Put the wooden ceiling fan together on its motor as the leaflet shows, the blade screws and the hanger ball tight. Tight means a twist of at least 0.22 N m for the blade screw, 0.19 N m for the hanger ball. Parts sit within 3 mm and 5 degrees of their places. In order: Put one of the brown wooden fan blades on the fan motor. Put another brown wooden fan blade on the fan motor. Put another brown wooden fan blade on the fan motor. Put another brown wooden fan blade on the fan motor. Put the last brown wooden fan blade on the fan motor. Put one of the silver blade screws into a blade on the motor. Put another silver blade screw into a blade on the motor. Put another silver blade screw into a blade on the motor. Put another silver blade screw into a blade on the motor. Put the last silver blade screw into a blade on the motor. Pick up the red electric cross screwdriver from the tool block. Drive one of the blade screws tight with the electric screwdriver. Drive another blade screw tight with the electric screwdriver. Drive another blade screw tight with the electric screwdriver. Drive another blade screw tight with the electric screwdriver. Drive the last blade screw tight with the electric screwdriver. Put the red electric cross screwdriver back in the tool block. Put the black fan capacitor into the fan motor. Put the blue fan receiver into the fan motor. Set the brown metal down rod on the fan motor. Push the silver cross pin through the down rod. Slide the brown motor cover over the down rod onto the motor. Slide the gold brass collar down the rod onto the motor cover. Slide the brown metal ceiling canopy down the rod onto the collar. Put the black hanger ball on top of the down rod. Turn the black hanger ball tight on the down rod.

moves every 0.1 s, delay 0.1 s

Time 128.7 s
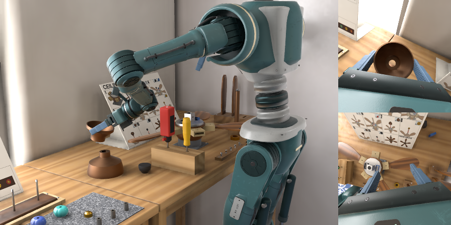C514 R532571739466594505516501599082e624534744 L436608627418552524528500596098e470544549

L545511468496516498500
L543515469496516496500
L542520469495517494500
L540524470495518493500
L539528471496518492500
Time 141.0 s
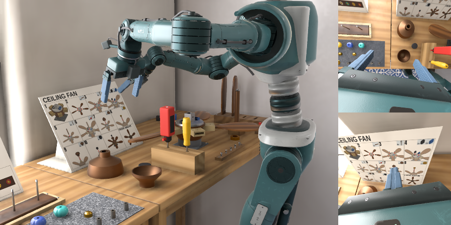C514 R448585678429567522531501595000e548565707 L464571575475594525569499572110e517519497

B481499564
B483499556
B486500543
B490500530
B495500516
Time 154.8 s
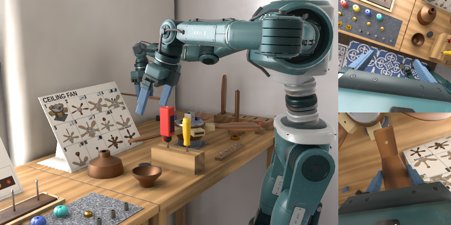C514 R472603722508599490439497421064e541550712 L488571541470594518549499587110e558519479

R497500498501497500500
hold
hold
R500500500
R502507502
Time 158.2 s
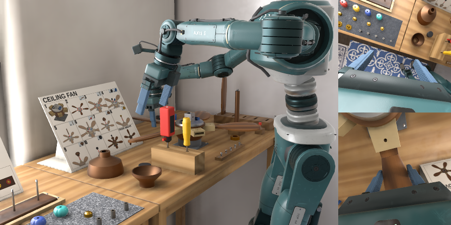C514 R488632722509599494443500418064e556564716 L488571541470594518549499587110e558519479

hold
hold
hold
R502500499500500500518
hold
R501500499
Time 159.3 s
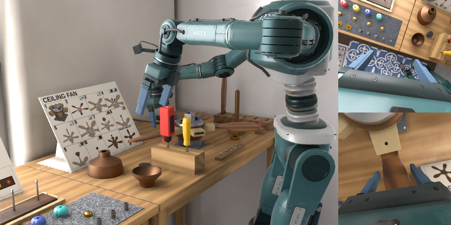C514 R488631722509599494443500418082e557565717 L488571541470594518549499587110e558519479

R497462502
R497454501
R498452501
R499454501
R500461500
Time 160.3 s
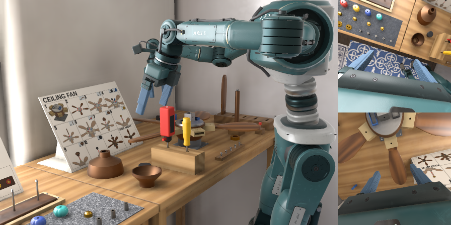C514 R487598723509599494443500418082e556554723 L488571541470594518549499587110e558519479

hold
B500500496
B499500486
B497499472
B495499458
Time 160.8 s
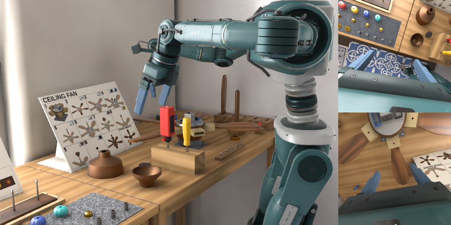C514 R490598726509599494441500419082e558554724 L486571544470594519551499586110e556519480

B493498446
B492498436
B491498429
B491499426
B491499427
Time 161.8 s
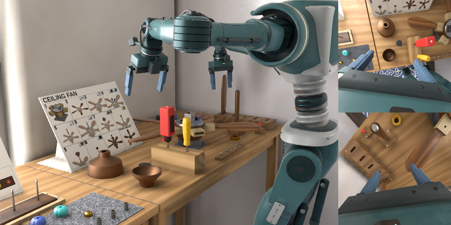C514 R564598764505599490411500454082e623554732 L480571603482594530584499554110e513519514

B498500486
hold
hold
hold
hold
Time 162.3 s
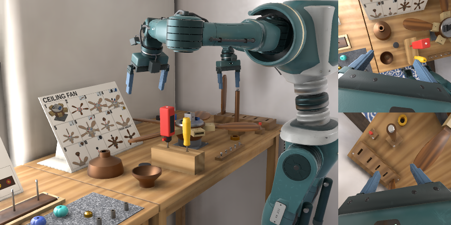C514 R570598765505599490410500457082e630554731 L480571608483594530586499551110e510519519

hold
R502500507505501503518
R504500514511501507500
R507500521516501512500
R508500525520501515500
R508499527523499516500
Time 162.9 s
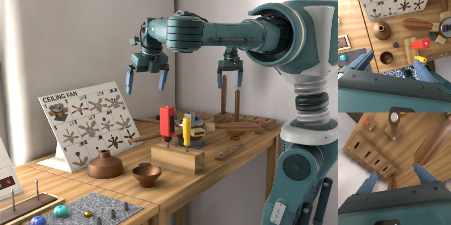C514 R571598771495600504409497458100e638555731 L480571608483594530586499551110e510519519

R505499526524497517500
R502499522524494517500
R500500519523491517500
R499502515522487517500
R499504513521485516500
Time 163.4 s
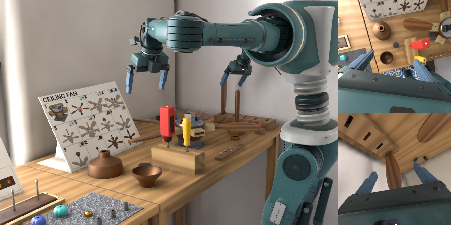C514 R574598783463583542415489448100e661552728 L480571608483594531586499551110e510519519

R501508511520484514500
R504512510518485511500
R508515511515486509500
R511516511513488506500
R511513510511491504500
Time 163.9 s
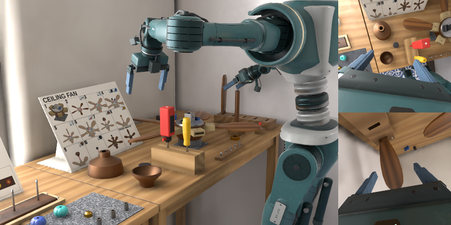C514 R575604790434555551435493424100e672548724 L480571608483594531586499551110e510519519

R509511506508494503500
R505505504505497502500
hold
R500500501500500500500
R500500500
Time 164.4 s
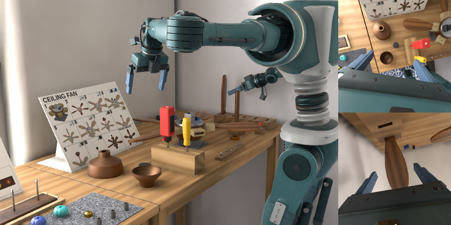C514 R579608793426545550444500417100e672549724 L480571608483594530586499551110e510519519

hold
R499501501
R491506506499500500500
R484511511
R479513515
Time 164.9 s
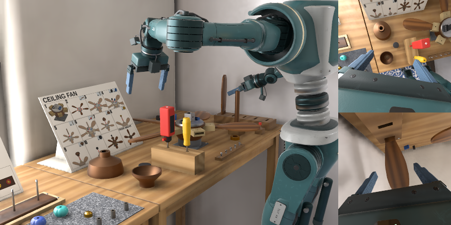C514 R578609794426545550444499417100e670548725 L480571608483594530586499551110e510519519

R477515516500499499500
R478513516
R482510513
R488508508
R494503504
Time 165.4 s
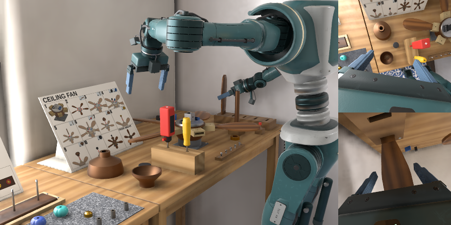C514 R566616801426546549445499417100e653550731 L480571608483594530586499551110e510519519

hold
hold
R501500500500500500460
R501500500500500500460
R500501500500500500460
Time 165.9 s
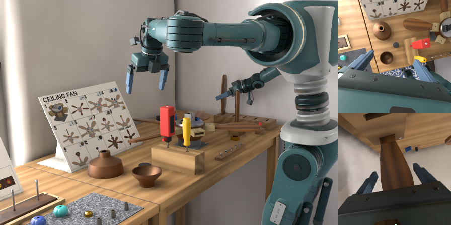C514 R565617802426546549445499417093e651551731 L480571608483594530586499551110e510519519

R500500500500500500460
R500500500500500500460
R500500500500500500490
R500498500500500500490
R500483500500500500490
R500466499499500500500
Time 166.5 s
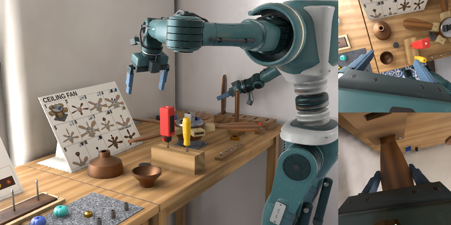C514 R565617802426546549445499417076e651551731 L480571608483594530586499551110e510519519

R500456492495502501500
R501455484490505503500
R502457474484508505500
R504460465478510506500
R504462460475512506500
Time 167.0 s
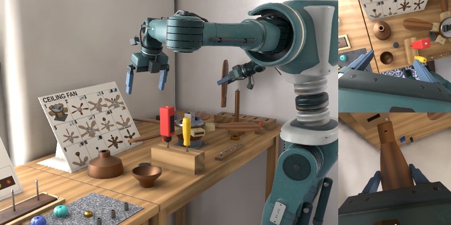C514 R565595796428550548439486422076e661534733 L480571608483594530586499551110e510519519

R502462458475512506500
R501461458475512506500
R501461458475512505500
R501461458475513505500
R500461458475515505500
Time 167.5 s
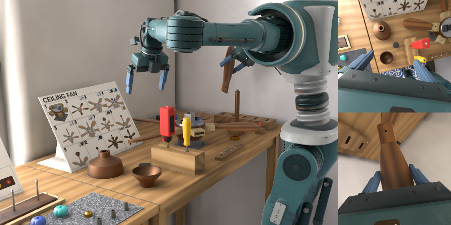C514 R567574775432563538427450452076e674525728 L480571608483594530586499551110e510519519

R500461457475516504500
R500463457476516503500
R499463456475518502500
R499464455475519501500
R498467455476520500500
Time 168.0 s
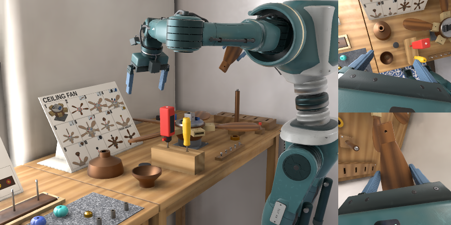C514 R569554752438574527424435502076e677523726 L480571608483594530586499551110e510519519

R498469455477521500500
R497471455478521499500e476492513 Le501500500
R497473455479522498500e473488512
R496476454480523497500
R496480454481524497500
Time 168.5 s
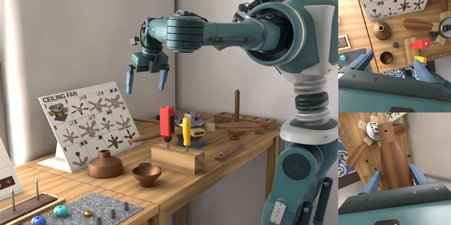C514 R569538728448584517435448555076e666519731 L480571608483594530586499551110e509519519

R495484454482525496500
R495487454483526496500
R494492455485526496500
R493497455486527496500
R493504456488528495500
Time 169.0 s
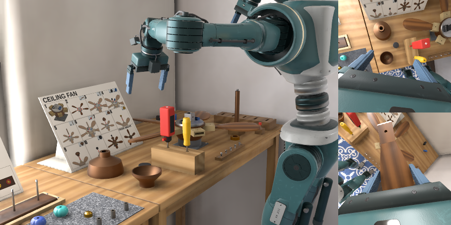C514 R567530704461591511468475591076e646510736 L480571608483594530586499551110e510519519

R493510456490528495500e457478496
R492517457491529496500
R491524458493530497500
R491532460495529498500
R491538463497528499500
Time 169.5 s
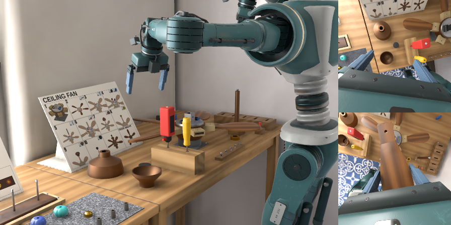C514 R563538680475596512518492598076e621500733 L480571608483594530586499551110e510519519

R491542468499526499500
R491545471501524500500
R491548474502522502500
R491549477502520503500e456514476
R492550480502518504500e460518475
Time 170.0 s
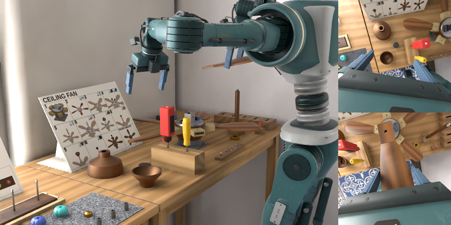C514 R559561663484596522561492579076e594501721 L480571608483594530586499551110e509519519

R492552482502517505500e463523474
R492553483503515505500
R492552485503514505500
R492553486503513506500
R492553487504513506500
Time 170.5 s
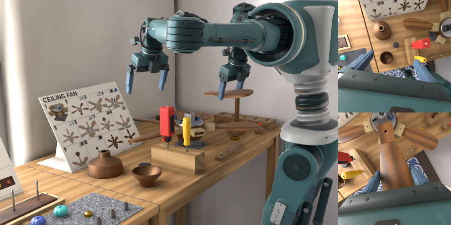C514 R555589653485593532582494557076e574514707 L480571608483594530586499551110e510519519

R492550488504512505500e481534470
R493547489503511505500
R495539491503510505500
R497530493502508504500e497529485
R498517496e500518493
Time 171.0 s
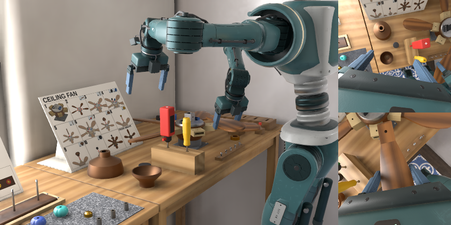C514 R551615647484589542593499537076e565533692 L480571608483594530586499551110e509519519

Re501507499
R500500500500500500500
R500499500
R499500499
R494507498e501510497
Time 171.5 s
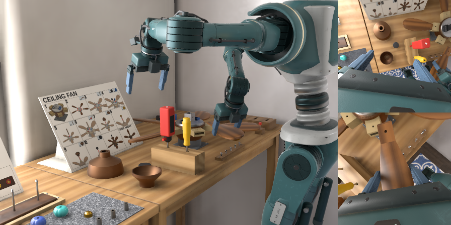C514 R551619646484589543594500534076e565538690 L480571608483594530586499551110e509519519

R487515498501500499500e503520496
R483520497e503524492
R481521496501500499500e504525491
R483519497501500499500e504522491
R487514498
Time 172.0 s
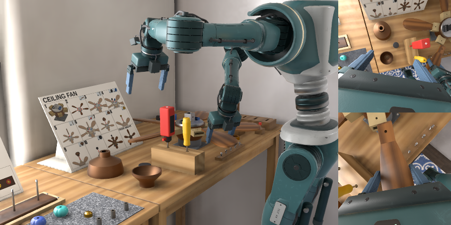C514 R544627644486588544594498534076e567547687 L480571608483594530586499551110e510519519

R492508501501499500500
R496503504
R498501506500500500500
R498500508
R498499506
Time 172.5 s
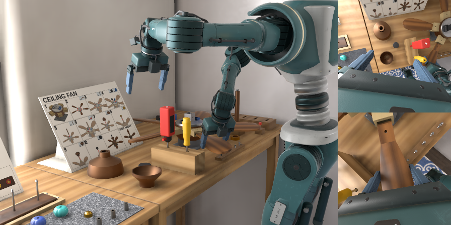C514 R540631645486588546594497534076e567550686 L480571608483594530586499551110e510519519

hold
hold
R497500509
R494500518
R493500520
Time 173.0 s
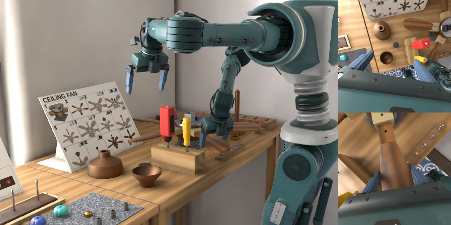C514 R539631648486588545594497534076e568550688 L480571608483594530586499551110e510519519

R495500516
R496500512
R497500509
hold
hold
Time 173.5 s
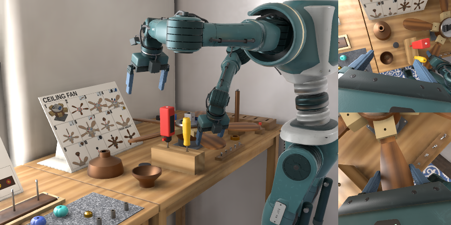C514 R536631656486588545594497534076e570548693 L480571608483594530586499551110e510519519

R499500502501500500517
hold
R500500501500500500500
hold
R501497498
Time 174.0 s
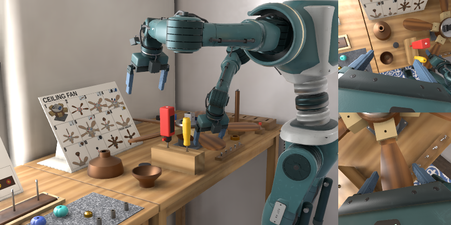C514 R536631656486588546594497534093e570548693 L480571608483594530586499551110e510519519

R502485492
R505473488500501500500e494486498
R510467497498504499500e499481510
R516470513496507499500
R522479530494510499500
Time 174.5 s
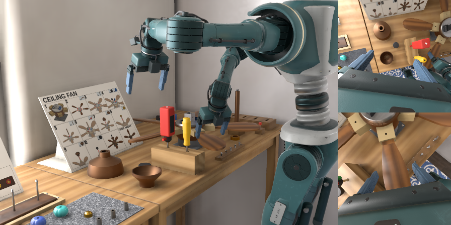C514 R538621653487589545595497532093e569543695 L480571608483594531586499551110e510519519

R527489540493512499500
R531498542492512499500e538493546
R533505539492511499500e542495542
R536513536492511499500e545500537
R536520531492510500500e546504531
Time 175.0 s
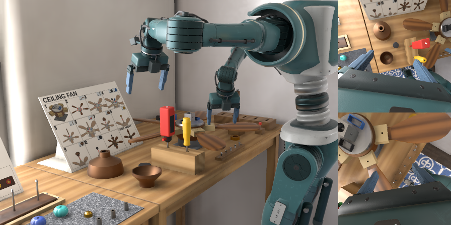C514 R552616673497594534599499513093e586538718 L480571608483594531586499551110e510519519

R535526524493510500500
R531528518494510500500
R525525512495508500500
R518519508496505501500
R510511504498503500500
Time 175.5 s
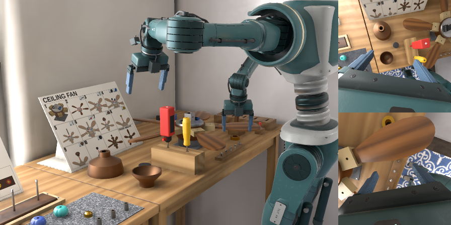C514 R569629685502597522600499495093e607543729 L480571608483594531586499551110e510519519

hold
R499500499500500500500
hold
R500502500500500500460
R500513503500500500460
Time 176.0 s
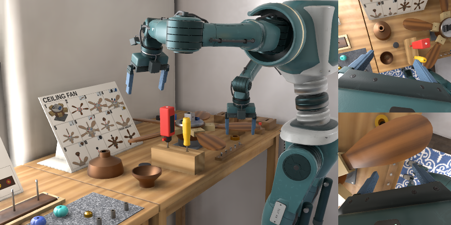C514 R572632686502598520600499493093e609544730 L480571608483594530586499551110e510519519

R500524506500500501460
R500526506500500501460e508519496
R500521505500499500460
R500512503500500500460
hold
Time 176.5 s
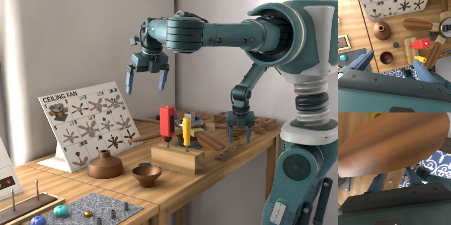C514 R572642688502598520600500493053e612551729 L480571608483594530586499551110e510519519

R500500500
hold
R500500500500500500474
hold
hold
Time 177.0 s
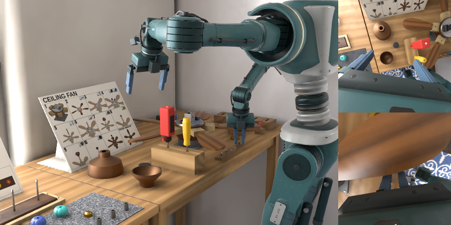C514 R571643689501598520600500492013e612551729 L480571608483594530586499551110e510519519

hold
hold
R500488498500498500500
R499471495499496501500
R496459486498491502500
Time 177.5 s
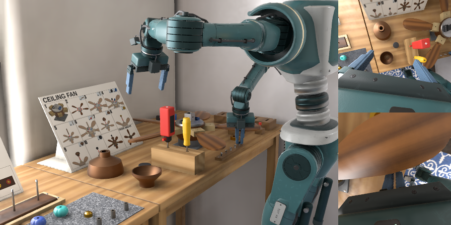C514 R571641688501598520600500494008e612550729 L480571608483594530586499551110e510519519

R494456476497484504500e495479505
R494454474497479504500
R495451479496475503500
R497451494496473501500
R498454511497472499500
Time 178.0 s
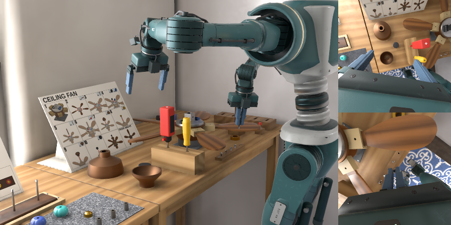C514 R569617678490599513597507524008e612539732 L480571608483594530586499551110e510519519

R493465527499472497500e526463510
R486481538500473497500
R475498540502476498500
R466512535504480500500
R460521525505484501500
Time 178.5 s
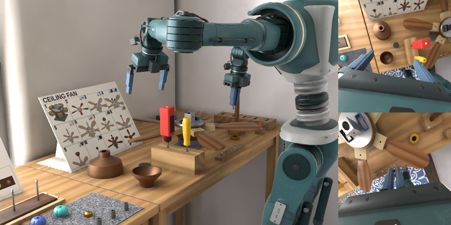C514 R563602692488599506574505567008e622524737 L480571608483594530586499551110e510519519

R459525516505487502500
R464523509505490503500e471508492
R472518505504493503500
R483511503502496502500
R493505501
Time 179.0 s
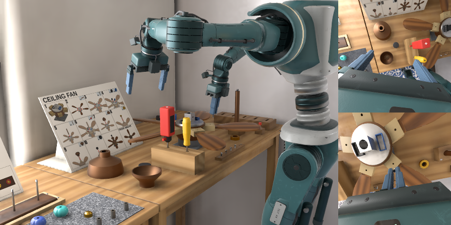C514 R544614700483598511557500582008e609528733 L480571608483594530586499551110e510519519

hold
hold
hold
hold
R501507500501500499500
R501514501501500498500
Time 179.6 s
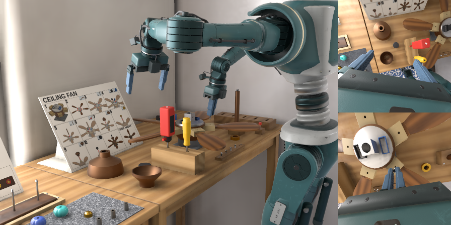C514 R542615700483598511556501583008e608529732 L480571608483594530586499551110e510519519

R500514501
R500509500
R501508499
R500508500
R500509500
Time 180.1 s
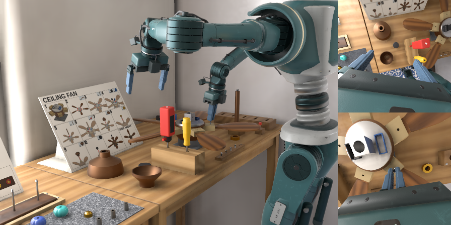C514 R542621700484598512556499583008e606532732 L480571608483594530586499551110e510519519

R500509500
R500506500
hold
hold
R500500500500500500514
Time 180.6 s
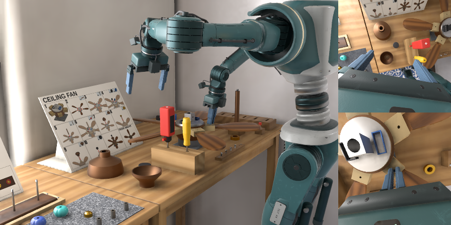C514 R542624700484598512556499583008e606534731 L480571608483594530586499551110e510519519

hold
hold
hold
R501491500
R502475499500502500500
